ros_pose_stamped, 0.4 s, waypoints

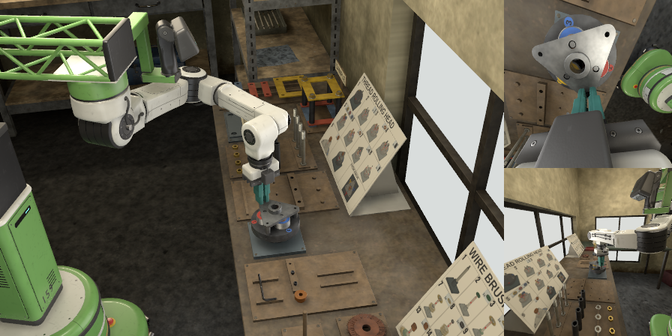R 689 130 920, 0 0 -100, -73 -68 0, 9. Base. Camera 944 -1156 1962, -17 80 -58, 98 18 -5
pose: {position: {x: 0.6891, y: 0.1297, z: 0.9199}, orientation: {x: 0.917, y: -0.400, z: -0.001, w: 0.001}}
gripper: {position: 0.0086}
base: {forward: 0.0000, left: 0.0000, turn_left: 0.000}

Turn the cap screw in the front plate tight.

pose: {position: {x: 0.6893, y: 0.1297, z: 0.9195}, orientation: {x: 0.915, y: -0.403, z: -0.001, w: 0.001}}
gripper: {position: 0.0201}
base: {forward: -0.0001, left: 0.0001, turn_left: 0.000}
